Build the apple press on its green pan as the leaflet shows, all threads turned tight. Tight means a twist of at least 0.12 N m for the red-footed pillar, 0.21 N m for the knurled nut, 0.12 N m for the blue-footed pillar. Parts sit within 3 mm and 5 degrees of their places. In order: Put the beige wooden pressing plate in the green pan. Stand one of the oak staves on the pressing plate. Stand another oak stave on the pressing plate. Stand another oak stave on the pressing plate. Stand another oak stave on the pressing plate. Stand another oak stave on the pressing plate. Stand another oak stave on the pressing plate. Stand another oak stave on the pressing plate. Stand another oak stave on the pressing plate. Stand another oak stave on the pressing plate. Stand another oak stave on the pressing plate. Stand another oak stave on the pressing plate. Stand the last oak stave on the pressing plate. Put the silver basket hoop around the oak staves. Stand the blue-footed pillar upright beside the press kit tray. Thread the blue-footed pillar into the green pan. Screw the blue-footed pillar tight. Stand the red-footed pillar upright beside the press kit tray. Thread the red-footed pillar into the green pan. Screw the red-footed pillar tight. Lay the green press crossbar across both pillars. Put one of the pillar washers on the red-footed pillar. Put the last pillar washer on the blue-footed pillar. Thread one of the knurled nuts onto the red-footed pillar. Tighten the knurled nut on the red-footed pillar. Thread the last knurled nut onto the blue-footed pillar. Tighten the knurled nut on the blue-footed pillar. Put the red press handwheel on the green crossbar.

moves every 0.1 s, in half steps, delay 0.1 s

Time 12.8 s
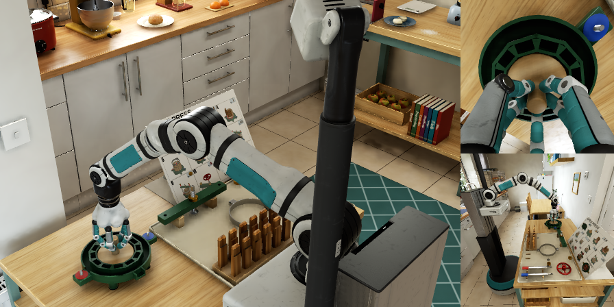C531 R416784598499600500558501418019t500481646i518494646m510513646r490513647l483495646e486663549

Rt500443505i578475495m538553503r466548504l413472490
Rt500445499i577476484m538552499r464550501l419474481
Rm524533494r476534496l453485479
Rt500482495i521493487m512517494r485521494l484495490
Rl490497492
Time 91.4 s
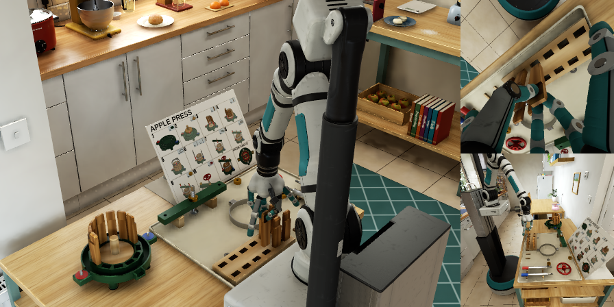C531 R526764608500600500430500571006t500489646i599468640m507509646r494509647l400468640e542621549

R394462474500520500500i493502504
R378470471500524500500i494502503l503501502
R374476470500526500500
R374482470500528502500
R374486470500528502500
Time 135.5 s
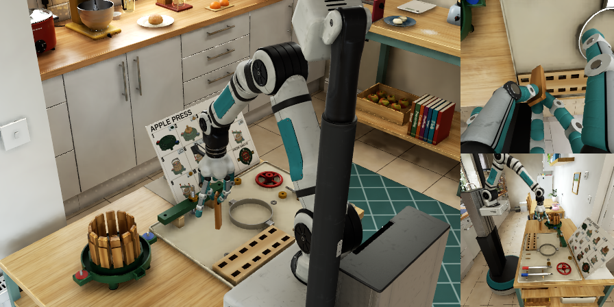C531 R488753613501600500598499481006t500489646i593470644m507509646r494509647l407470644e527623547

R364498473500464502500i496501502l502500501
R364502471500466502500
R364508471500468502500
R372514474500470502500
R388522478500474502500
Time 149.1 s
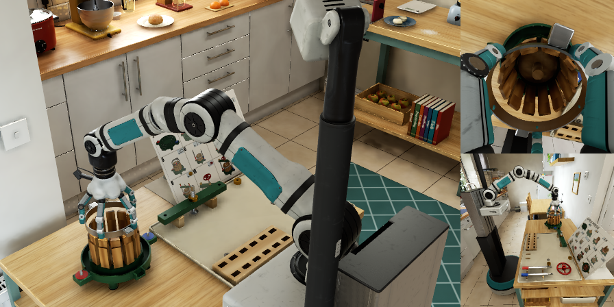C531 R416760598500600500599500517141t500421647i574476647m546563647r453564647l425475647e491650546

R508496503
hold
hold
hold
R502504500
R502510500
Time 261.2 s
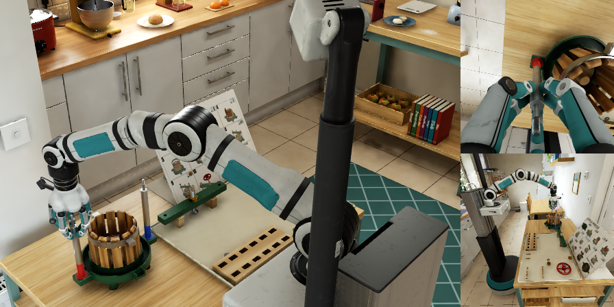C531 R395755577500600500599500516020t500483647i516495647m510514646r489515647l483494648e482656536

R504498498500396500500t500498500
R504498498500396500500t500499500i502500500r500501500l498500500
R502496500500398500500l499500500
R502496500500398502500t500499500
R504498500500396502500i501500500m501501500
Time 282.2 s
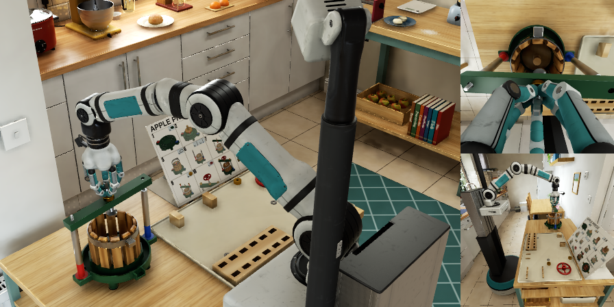C531 R415736598502600501599498486009t500490645i510497646m507511645r491510646l489497646e494643543

R508512501
R506504501
R506496501
R506488503496500504500
R508480503493500507500
R510476505493500509500t499518488i472514476l530514474
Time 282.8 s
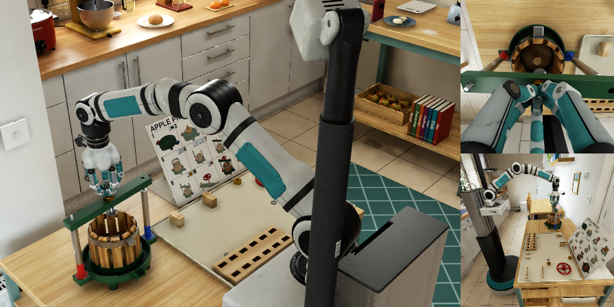C531 R415736598502600500599498486009t500490645i510497646m507511646r491510646l489497647e495643543

R510478503495500510500
R506484501497500506500
R504490500498500502500
hold
R504494500
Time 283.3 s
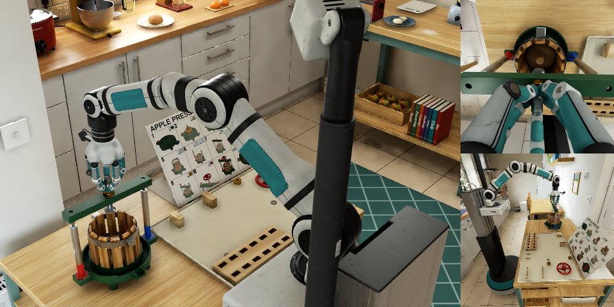C531 R416733599497600496599503487009t500490645i511497646m508511646r492511646l489497646e497641544

hold
R502496496504500496500
R500502496507500495500
R500506496505500494500
R504504500502500498500
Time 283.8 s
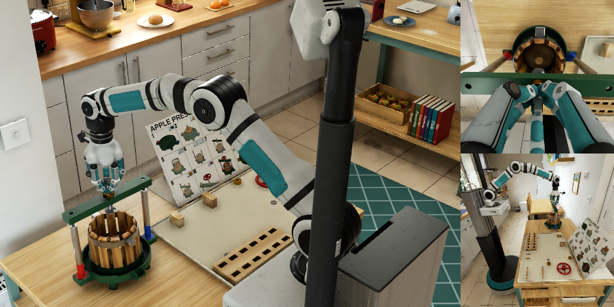C531 R416734598499600498599501487009t500490645i511497646m508511646r492511646l489497646e496641543

R506498501
Rt499517488i472515476r526474469
hold
hold
R502494500
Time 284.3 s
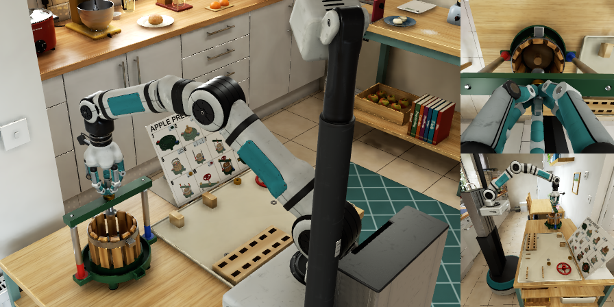C531 R416735598500600499599500487009t500490645i511497646m508511646r492511646l489497646e496642543

hold
R504498500
R504504498
R504508498
R504506500
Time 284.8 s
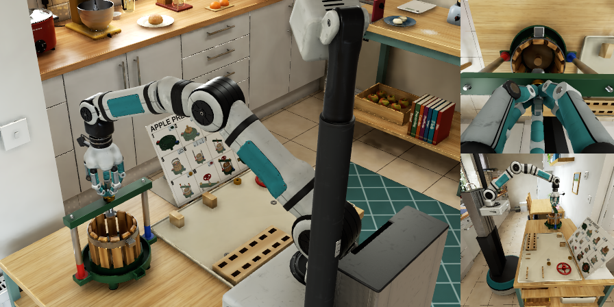C531 R416737598500600499599500487009t500490645i511497646m508511646r492511646l489497646e496642543

R504502500
R504498500
Rt499517489i472514477
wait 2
R504498498t499509495i485508490m487485488r515485487l516507489
Rt500500499i499500500m500499500r500499500l501500500
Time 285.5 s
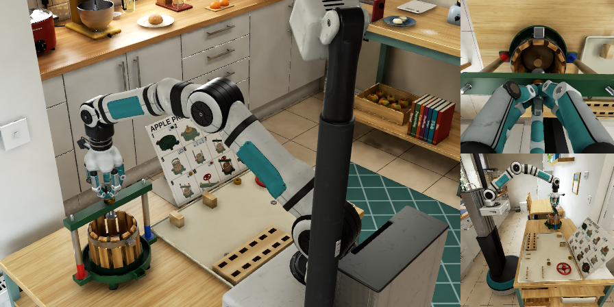C531 R415738598500600499599500487009t500490645i511497646m508511646r492511646l489497646e495643543

Rt500499500i501500500m500501500r500501500l499500500
hold
Rt500500499i500501499m500500499r500500499l500500499
Rt500499499i500500499m500500499r500500499l499500499
Rt500495499i504499499m502503499r498504499l495499499
Rt500490500i510497499m505507499r495508499l490497499
Rt500490501i512496499m506509500r495508500l490496500
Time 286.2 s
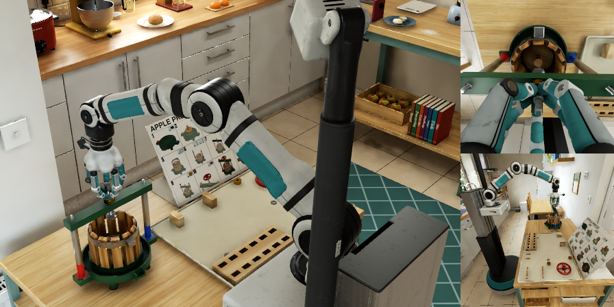C531 R416738598500600499599500487016t500486645i514496647m510514646r490513646l486496646e495643543

Ri507497501m503505501r497504501l494497501
Rm501501501
Rt500499501i500500501
R504486500
R504466500
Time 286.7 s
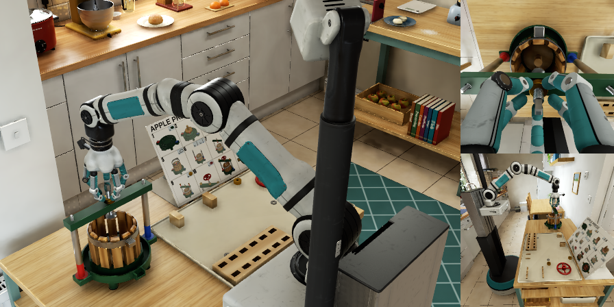C531 R416738598500600499599500487033t500476646i524492647m515520647r486520647l477492647e495643543

R504450500
R504444500
R504456500
R502478500
R502494500
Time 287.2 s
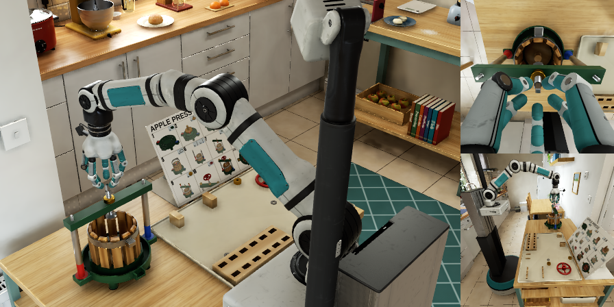C531 R416727598500600499599500487033t500476647i523493647m514520647r486520647l477492647e497640542

hold
hold
Rt500497501i504498502m502502501r498502501l495499502
Rt500481505i523492506m511515505r489515505l477493506
Rt500462505i558481501m523532505r475534505l442481501
Rt500448500i573476487m527538501r468544500l427476487
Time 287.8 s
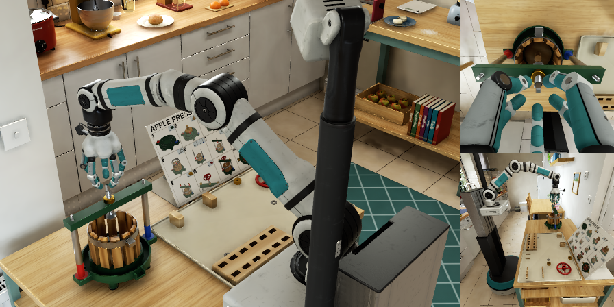C531 R416727598500600499599500487044t500470649i530490650m518524648r483524649l470490649e497640542

Rt500455495i564479476m528539495r473537495l436479477
Rr483523494
Rt500488497l485495489
Rr497504498l494498495
Rt500498499i503499498l497499497
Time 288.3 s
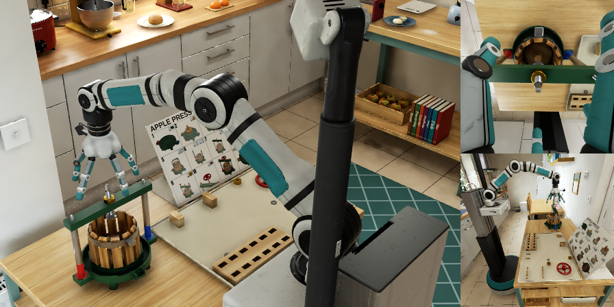C531 R416727598500600499599500487158t500411647i610464631m552572647r448572647l390464632e497640542

hold
R504488500t500505500m498497500r502497500
R504470500t500508500m496494500r504494500
R510456501t500510500m494492500r506492500
R520452500500502498500t500510500m494492500r506492500
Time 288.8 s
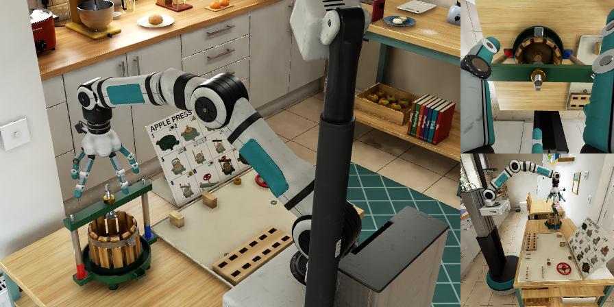C531 R416725598500600499599500487155t500415647i613463629m550569647r450569647l388464629e498639542

R546468502501502494500t500508500m494492500r506492500
R584494506501502492500t500506500m494492500r506492500
R614522510501504488500t500505500m494491500r506492500
R627538512499506486500t500506500m494491500r506491500
R630552510499506486500t500507500m494491500r507491500
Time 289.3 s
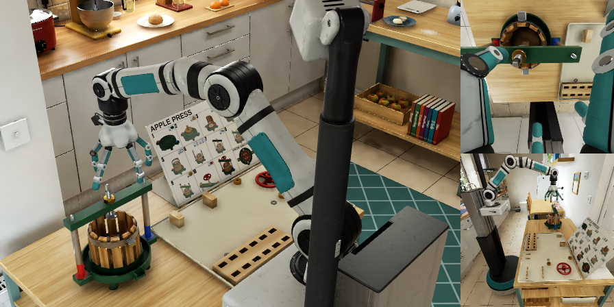C531 R432720600506600500599494484125t500428647i613463629m541556647r459556647l387463629e506630539

R628558510499506486500t500507500m494491500r507491500
R626564510499508486500t500508500m493491500r507491500
R624568509497510486500t500508500m493491500r507491500
R620574509497512486500t500508500m493491500r507491500
R616578511497512488500t500508499m493491497r506491497
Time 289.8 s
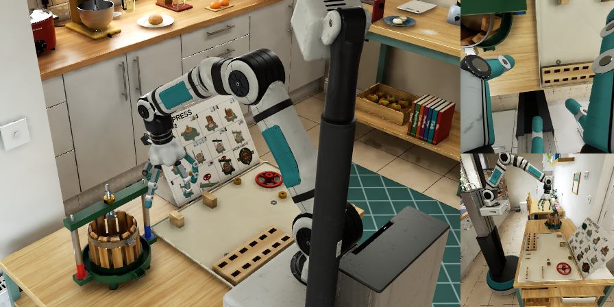C531 R466737602518598497596482478095t500439647i613463629m531543647r469543647l387463629e516624541

R614584510497512488500t500508500m497495500r503495500
R610588508495512487500t500509500m498497498r502497498
R600596507495512489500t500510499
R592604506497512492500t500502499m497497498r503496498l500500501
R576610505497510492500t500509498i497501502m494492497r506492497l503501503
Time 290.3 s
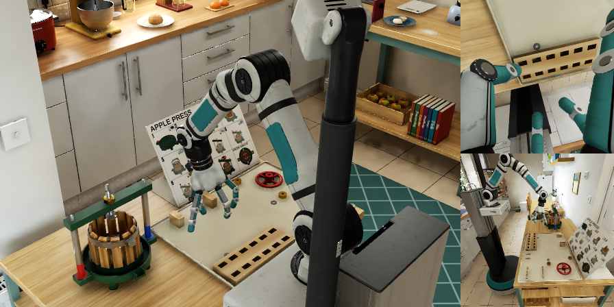C531 R495761605528596490590471468072t500453646i613463629m525534645r475534645l387463629e520629551

R556612503497508494500t500502501i500501500m500501500r500501500l500500501
R534596503t500503499i501500499r498503501
R516568499502502500500m503504501
R506536499
R502514498l498499498
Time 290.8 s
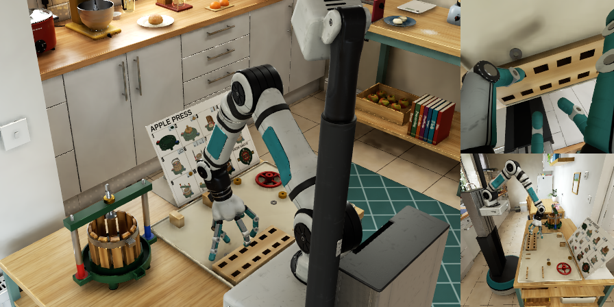C531 R508787606531594486586466463067t500458645i613464629m524534644r476533644l388464630e518644565

R500500500500500500500
R502498498
Rl500500499
hold
R500498498
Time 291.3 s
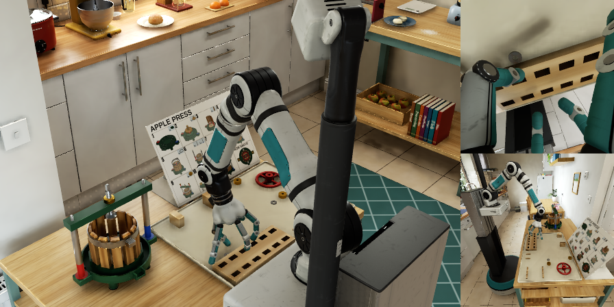C531 R509789606531594486586466463068t500458645i613463629m524534644r476534644l387463629e517645566

R498498498
Rl500500501
hold
Rl500500501
hold
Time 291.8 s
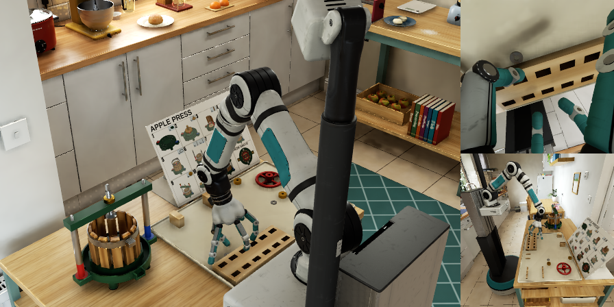C531 R508789605531594486586466463068t500458645i613463629m524534644r476534644l387463629e517645566

R502502498
R502516498l499500499
R502530498500498500500
R500532498
R500526498l498499498
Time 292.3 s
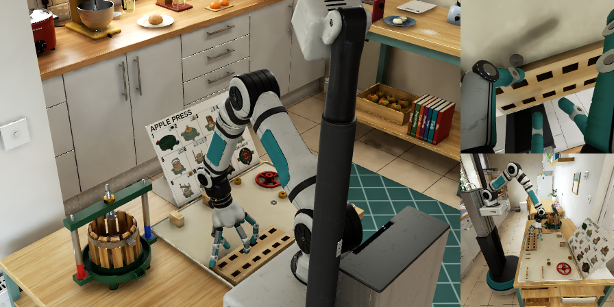C531 R508793605531594486586466463068t500458645i613463629m524534644r476534644l389464631e516648567

R502520500
R502516500
R502510498l499500499
R502506498
R502504498t500499500
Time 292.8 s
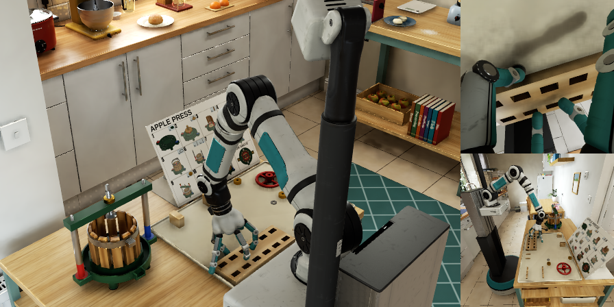C531 R508798605531594486586466463067t500459644i613463629m524534644r476534644l387463629e515652569

R502504500
R494502503t500497501
R485502509t500496501l498499498
R478502516
R476502518t500495502
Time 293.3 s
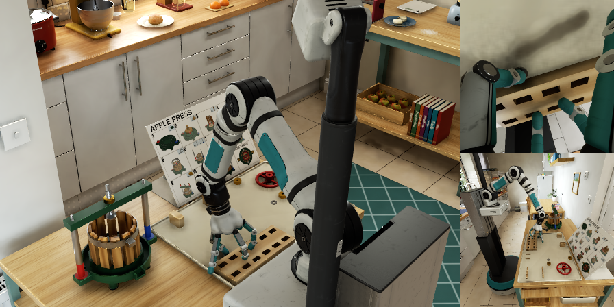C531 R506799606531594487587466463066t500461643i613463629m524534644r476534644l389464631e514653569

R472500518t500493502
R472500518
R472502518t500492502
R474502518
R476502516t500492502
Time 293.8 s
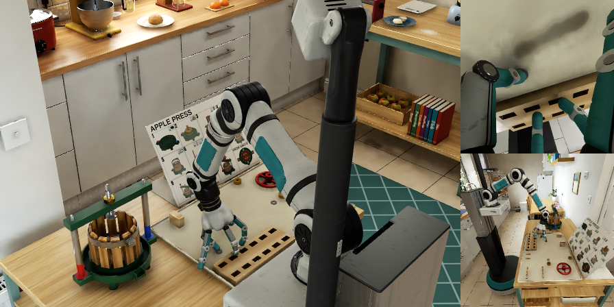C531 R499799611531594486587466463066t500461643i613463629m524534644r476534644l387463629e511657570

R481502512t500491503
R487502507
R496500502t500491503
R500494500t500490503
R502486498t500491502
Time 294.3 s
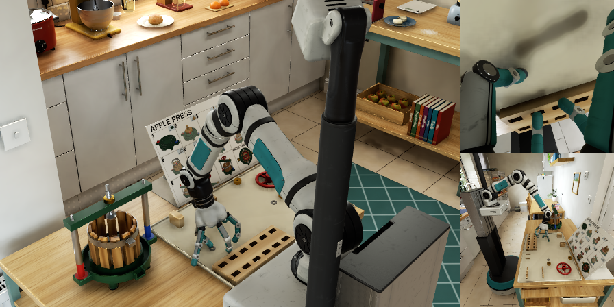C531 R495799614531594487587466463067t500459644i613463629m524534644r476534644l387463629e510659570

R502478498
R500474500502500502500t500500499
R494478501507506511500t500506499
R486484505514512521500t500506499
R477496508517516532500t500505499
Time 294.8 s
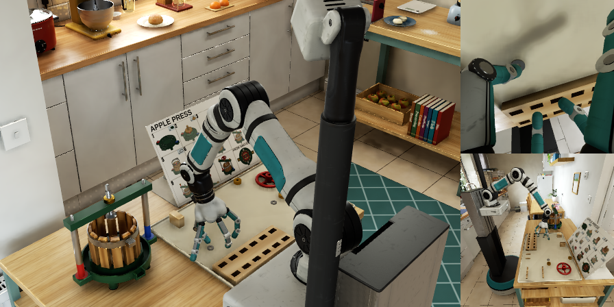C531 R494794615528595488587470461071t500453645i613463629m524534644r476534644l387463629e511654568

R473504512519518536500
R479508510513514531500
R487506505508510521500
R494502501505506511500
hold
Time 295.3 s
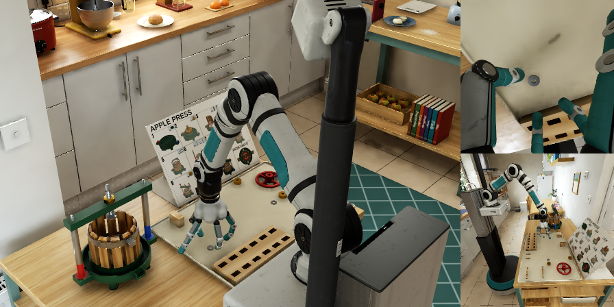C531 R487795617502600499585498447068t500458644i613463629m525534644r476534644l387463629e516649567

hold
hold
Rt500503496m498497496r502497496
Rt500507492m496494492r504494492
Rt500509489m495492489r505493489
Rt500510492m494492492r505492492
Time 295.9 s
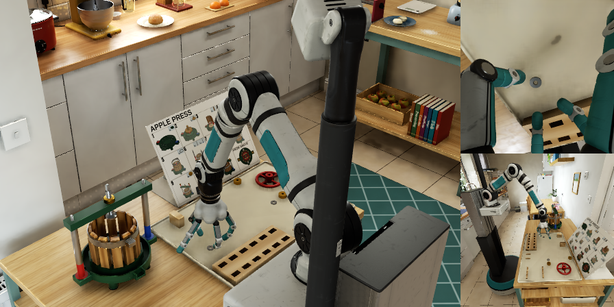C531 R487795618500600500585500447060t500462640i613463629m522530640r478531640l387463629e516648567

Rt500509496m494492496r506492496
Rm498497499r502497499
Rm498497500r502497500
Rt500503500m498498500r502497500
Rt500496501i498500502m497496498r503496498l501501501
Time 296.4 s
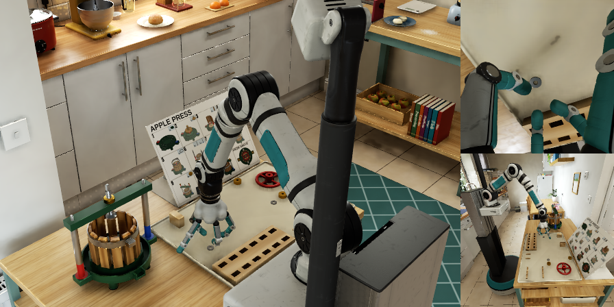C531 R487795617500600500585500447037t500474633i613463629m516522633r484522633l387463629e516648567

Rt500501500i499500500m499499500r501499500l500501500
R502504500
R500514500i500500499l499500499
R498528500
R496542500t500501500i502500498
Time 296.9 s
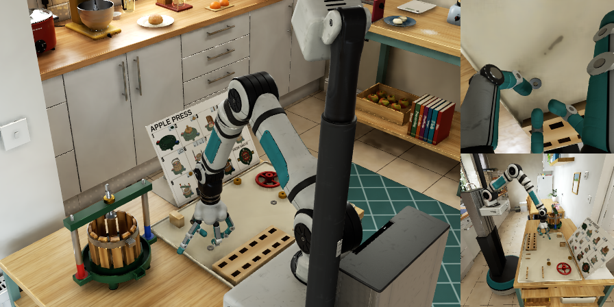C531 R487797618500600500585500447033t500475633i609464633m514519633r486520633l387464629e516649568

R498544500
R500534500i502499498
R502518500i505498495
hold
Ri505498495
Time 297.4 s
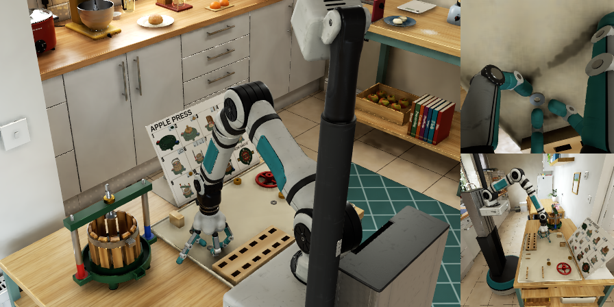C531 R486806618500600500585500447032t500476633i608465634m514519633r486520633l387464629e513657571

Ri503499497
hold
Rt500503500i504499496m498497500r502497500
Rt500505500m497496500r503496500
Rm497496500r503496500
Rt500504500m497496500r503496500
Rt500504500m497496500r503496500
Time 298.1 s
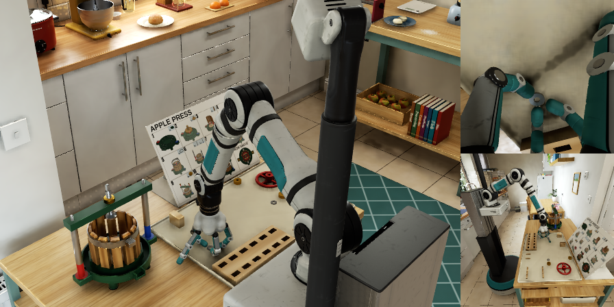C531 R486806618500600500585500447024t500480632i609464633m512516633r488516632l387464629e513657571

Rt500504500m497496500r503496500
Rt500505500m497496500r503496500
Rt500499500m499498500r499500500
Rt500502498i503499497m499498498r501498498l501500501
Rt500504497i500501500m498497497r502497497l506501505
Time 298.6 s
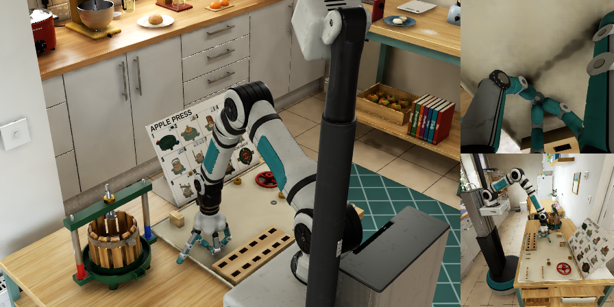C531 R486806618500600500585500447016t500484633i609465633m509512633r490513634l387464629e513656571

R502498498i497501502m499498498
R502490498t500504498i496501503l506502505
R502482498i497501503m498498498l506502505
R500478500i498500501l506502505
R500480500l506502504
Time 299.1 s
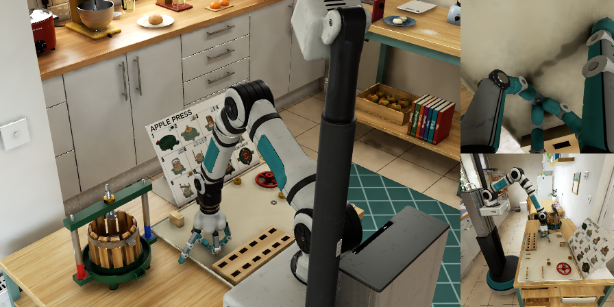C531 R486804618500600500585500447016t500484633i602467638m509512633r491513632l394466635e514655570

R502480500t500503497i499500501l506502504
R502480500i496502503
R502480498l505502503
R502484498i499501501
Ri499500500l503501502
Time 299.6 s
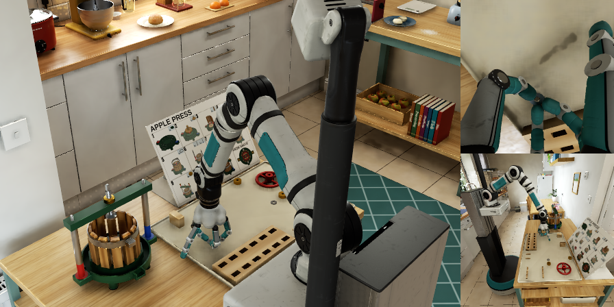C531 R486799618500600500585500447016t500484632i599468640m509512633r491513632l402468641e515651569

Ri500500499l503501501
hold
Ri497501502
R500490498t500503498i495501503
R500474498
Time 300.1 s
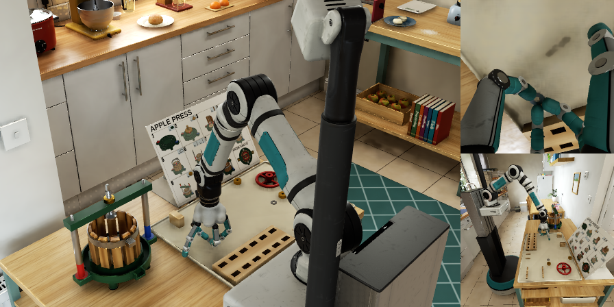C531 R486798618500600500585500447016t500484632i598468640m509512633r491513632l407470643e515651569

R500452498
R500426498
R494400495500498500500
R485380491500496500500
R471370485498492500500
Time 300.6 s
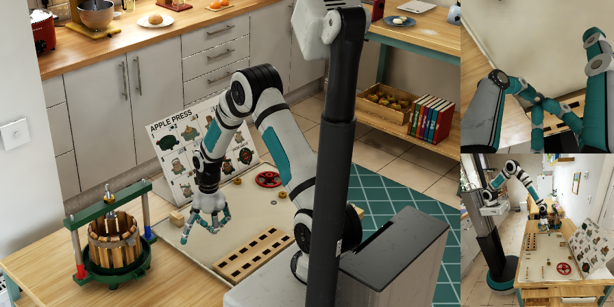C531 R485783618500600501585500447016t500484632i594469643m509512633r491513632l407470643e518640562

R458370480498490500500
R444378473498486500500
R431386467500484500500
R419396462500482500500
R410406456498480500500
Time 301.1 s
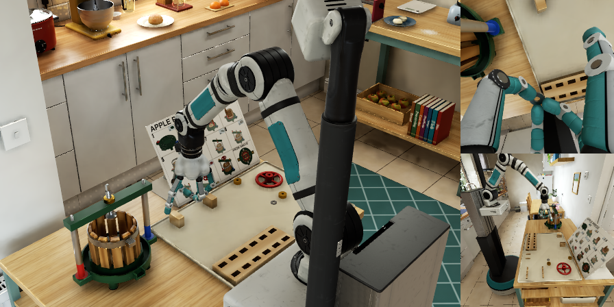C531 R472750612500600501590501456016t500484632i594469643m509512633r491513632l407470643e521625546

R400420453498478500500
R392432450498476500500
R388444448498476500500
R385456445498478500500
R383468443500478502500
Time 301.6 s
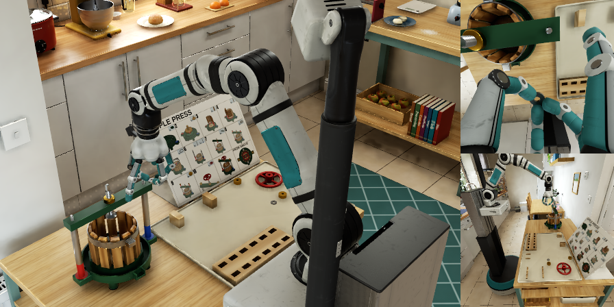C531 R444729599501600500597499476016t500484632i594469643m509512633r491513632l407470643e514624537

R381478443500478502500
R379490443500478502500
R379506443500480502500
R388526448500482502500
R404546455498486502500
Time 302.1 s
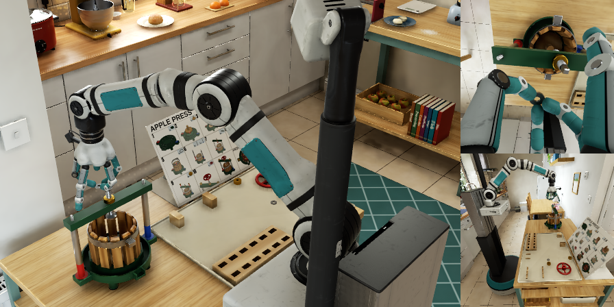C531 R411725583501600500600499496016t500484632i594469643m509512633r491513632l407470643e496636535

R433552468498490502500
R469546485
R494530497502498502500
R506512501
hold
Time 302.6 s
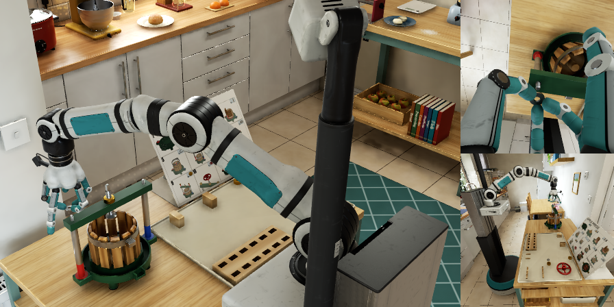C531 R395737576501600500600499504016t500484632i594469643m509512633r491513632l407470643e485649534

hold
hold
hold
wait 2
R506496501m497498497r501497498
hold
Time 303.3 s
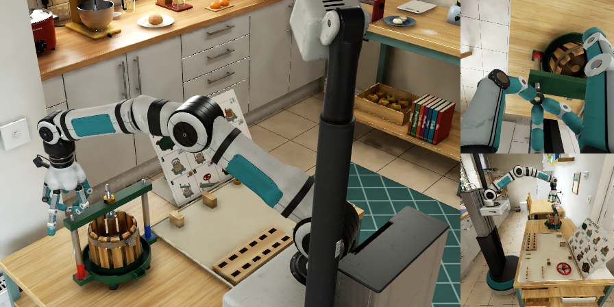C531 R395737576500600500600500504016t500484632i594469643m509512633r491513632l407470643e485649534

hold
R504498500
R504500500
R504506500
R504514500
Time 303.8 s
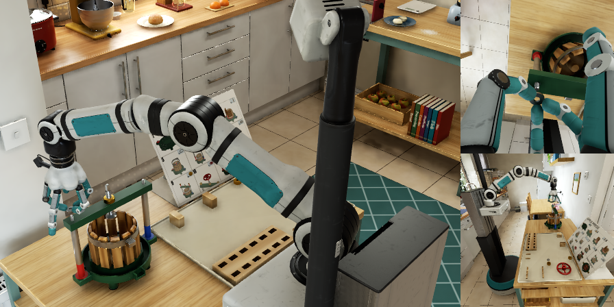C531 R395738576500600500600500504016t500484632i594469643m508512632r490513632l407470643e485649534

R502518500
R502518500
R504516500
R504514500
R504516500
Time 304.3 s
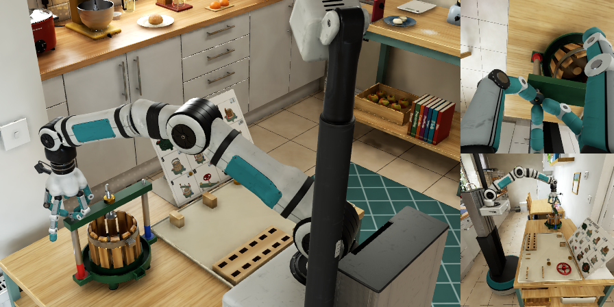C531 R395743576500600500600500504016t500484632i594469643m508512632r490513632l407470643e484651535

R504520500
R504512500
hold
R504498500
Rm499498499r501497499
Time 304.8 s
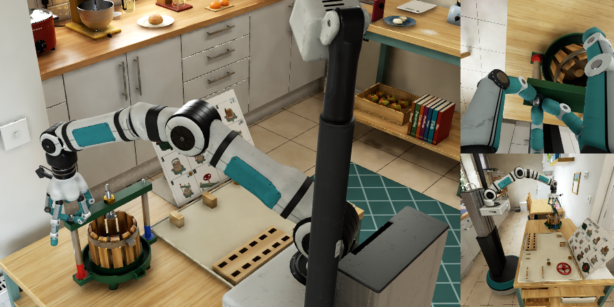C531 R395746576500600500600500504016t500484633i594469643m508512632r490513632l407470643e484652535

Rt500503498r501498499
Rt500501500m500499500r500499500
Rt500499500m500501500r500501500
Rr499501500
Rt500498500m501501500
Rt500498500i502499499m502502500r499502500l498499499
